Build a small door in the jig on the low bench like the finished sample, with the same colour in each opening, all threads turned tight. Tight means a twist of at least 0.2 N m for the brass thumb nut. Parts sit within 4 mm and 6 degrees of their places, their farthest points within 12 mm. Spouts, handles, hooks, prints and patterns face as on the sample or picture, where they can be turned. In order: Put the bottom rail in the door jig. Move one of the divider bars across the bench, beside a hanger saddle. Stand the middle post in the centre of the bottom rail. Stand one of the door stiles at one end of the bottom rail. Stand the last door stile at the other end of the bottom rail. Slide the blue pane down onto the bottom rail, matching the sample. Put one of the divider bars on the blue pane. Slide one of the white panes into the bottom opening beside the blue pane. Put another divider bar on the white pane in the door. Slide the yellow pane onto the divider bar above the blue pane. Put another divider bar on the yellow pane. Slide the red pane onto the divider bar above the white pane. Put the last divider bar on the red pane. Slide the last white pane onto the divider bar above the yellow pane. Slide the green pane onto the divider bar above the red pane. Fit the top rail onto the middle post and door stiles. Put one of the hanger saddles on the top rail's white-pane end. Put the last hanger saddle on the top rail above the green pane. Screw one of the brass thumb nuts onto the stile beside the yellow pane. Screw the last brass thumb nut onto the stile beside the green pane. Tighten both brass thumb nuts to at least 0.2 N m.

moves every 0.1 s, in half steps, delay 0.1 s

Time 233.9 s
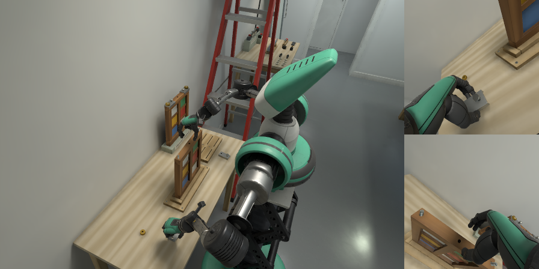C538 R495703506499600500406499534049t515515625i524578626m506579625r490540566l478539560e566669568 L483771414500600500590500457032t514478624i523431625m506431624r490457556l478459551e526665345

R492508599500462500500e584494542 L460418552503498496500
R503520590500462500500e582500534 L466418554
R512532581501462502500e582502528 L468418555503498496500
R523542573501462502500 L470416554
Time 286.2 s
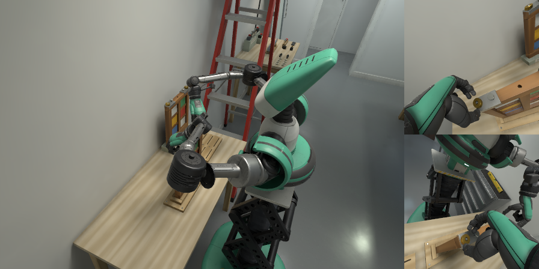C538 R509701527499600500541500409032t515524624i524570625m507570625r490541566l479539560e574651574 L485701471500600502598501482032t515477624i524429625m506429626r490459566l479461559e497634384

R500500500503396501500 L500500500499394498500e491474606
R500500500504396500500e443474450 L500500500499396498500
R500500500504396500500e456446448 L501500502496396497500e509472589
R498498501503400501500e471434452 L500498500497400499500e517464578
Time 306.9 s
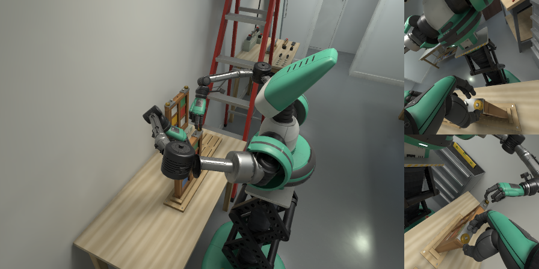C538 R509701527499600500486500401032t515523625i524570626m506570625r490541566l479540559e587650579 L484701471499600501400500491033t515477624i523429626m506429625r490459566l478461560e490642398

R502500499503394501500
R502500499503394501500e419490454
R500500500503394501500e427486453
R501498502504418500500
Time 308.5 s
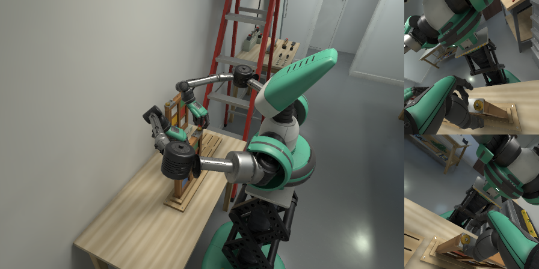C538 R510701527499600500586501448032t515523625i524570626m506570625r490541566l479540559e562650566 L484701471499600501400500491057t515500626i520404626m505454595r490459566l478461560e490642398

Li497497499m501501494
Lm500499496
hold
Lm500499498
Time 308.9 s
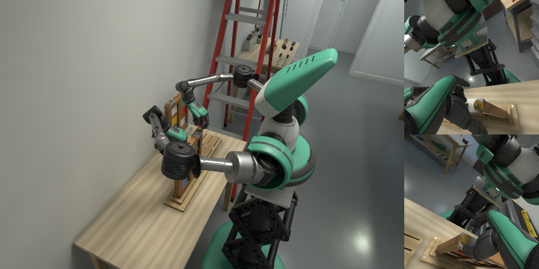C538 R509701527499600500586501448032t515523625i524570626m506570625r490541566l479540559e562650566 L484701471499600501400500491072t515512623i515394624m506457576r490459566l478461560e490642398

Rt500496501i499506501m500496498
Rt500486502i497517502m499483487
Rt500474500i495528500m499474468
Rt500470498i493528498m500480461
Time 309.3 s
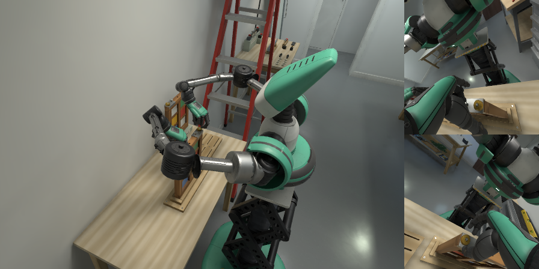C538 R509701527499600500586501448040t515515626i522581627m505559617r490541566l479540559e562650566 L484701471499600501400500491073t515513623i515394624m506456574r490459566l478461560e490642398

Rt500477497i494519496m501491468
Rm501498480
hold
Rm500499495
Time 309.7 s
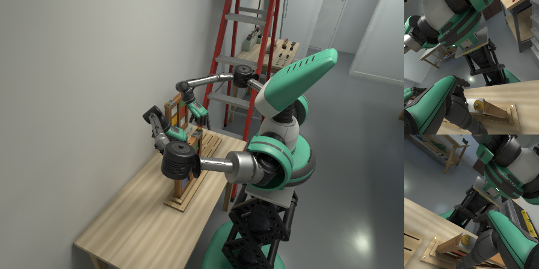C538 R509701527499600500586501448070t515489623i516603625m506544578r490541566l479540559e562650566 L484701471499600501400500491073t515513623i515394624m506456574r490459566l478461560e490642398

Rm500500498
hold
hold
R501500502488500508500t500506501i500498500 L501500497513500500500t500498501i500502501
R503500505475500516500t500512501i500492500e535508528 L501500493529500502500t500492502i500507502
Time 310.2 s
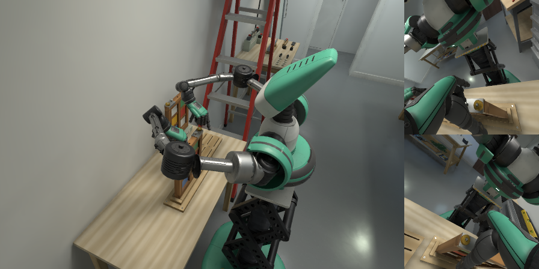C538 R509701527498600499586501449070t515488623i515602625m506544575r490541566l479540559e562650566 L484701471499600503400500492072t515513623i515394624m506456574r490459566l478461560e490642398

R505500506469500519500t500516501i500489500 L503500492535500503500t500488501i500511501
R506500504471500518500t500513500 L503500492535500503500t500486501i500512501
R504500505470500516500t500512500i500491500 L501502493534500502500i500512500
R503502507468500517500t500513500i500488500 L499502494536500501500i500512500
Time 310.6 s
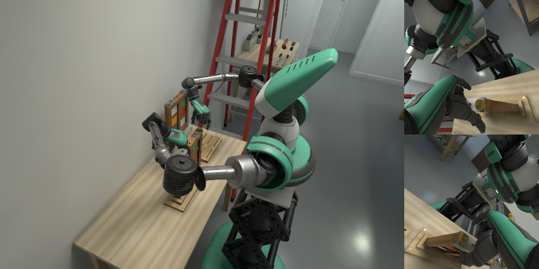C538 R510701527483595475586501448045t515506624i515590625m506544575r490541566l479540559e572654573 L484701471497595531400499491051t515498626i515409625m506456574r490459566l478461560e493647383

R503504507469500519500t500514500i500487500 L500502496537500503500i500512500e520518449
R503504505471500518500t500511500i500489500 L502502495535500503500t500499498i500512500
R503502505471500518500t500505500i500493500 L503502492534500502500t500493499i500512500
R504504505468500517500t500502500i500495500m500500499e535518514 L501504493536500501500t500490500i500505500
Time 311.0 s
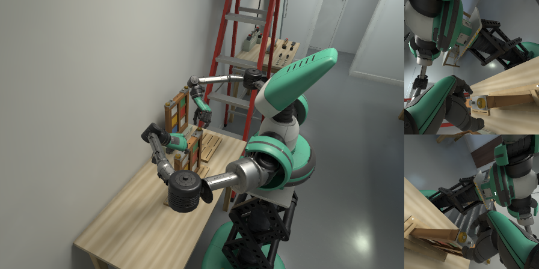C538 R510701527472586457585502448025t515519624i515576625m506544575r490541566l479540559e578657576 L484701471495585552400499491041t516495625i515422626m506456574r490459566l478461560e497650375

R504502505468498517500t500498500i500498500m500500499 L500504496537500503500t500489500i500505500
R502504504471498518500t500503500i500496500m501500500 L500504496535500503500t500489500i500503500
R502504504471500518500t500504499i500495499m500500501 L500504496534500502500t499490500
R502506504468500517500t501513498i501487498m500500498r500500497l500500498e527540505 L500506496534500502500t500499499i500505499
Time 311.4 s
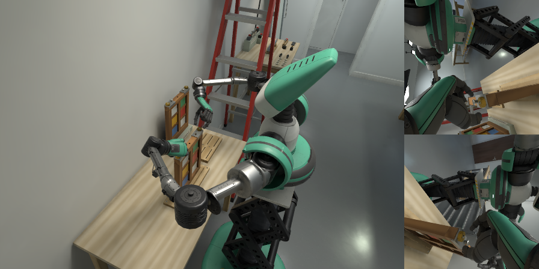C538 R510701527462569439586502449022t515520624i516572626m507544574r490541566l479540559e585662579 L484702470493569572400499491025t515482625i516428626m506456574r490459566l478461560e502656366

R503506505468500517500t499500500i499500500m499500500r500499500l500499500 L502506495535500503500t500493499i501511498m500500498r500500498l501499498
R502506504471500518500t500505499i500495499m500500499r500500499e522548499 L500504496535500503500t500497500i499500500m500501500r500501500l501500500
R501504502471500518500t499496501i499506501m500500501r500500502 L501504497535500503500t500493499i500504499m500500499l500500499e518526483
R503506501470500516500m500500501l500500501e515540495 L501506497534502502500t500500501i499494501m500500501r500500501l500500501
